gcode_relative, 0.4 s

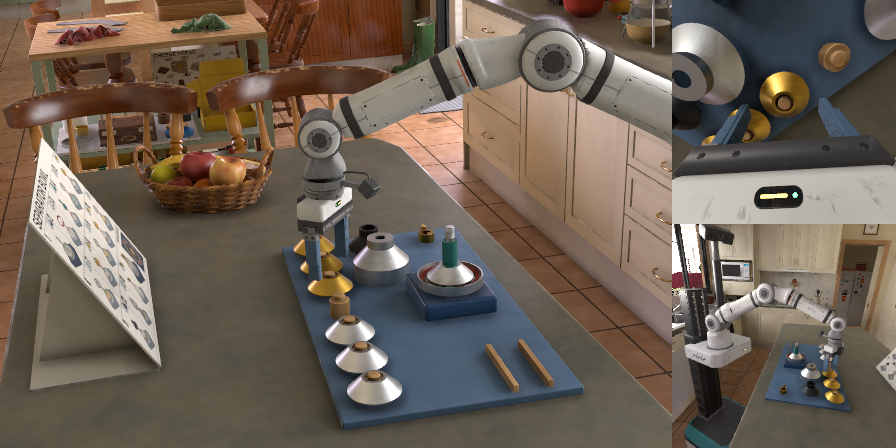R 761 82 971, 0 0 -100, 31 95 0, 88. Base. Camera 490 1556 1646, 16 -91 -38, -99 -15 -5

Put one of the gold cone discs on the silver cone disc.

G91 G1 X0.5 Y0.0 Z-31.5
